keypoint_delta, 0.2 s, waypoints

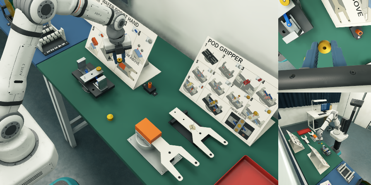R -91 938 993, 4 100 4, 97 -4 26, 23. Base. Camera 1142, 0 76 65, 100 0 0

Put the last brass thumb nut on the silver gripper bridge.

R450500504520499504474502494 B500500500
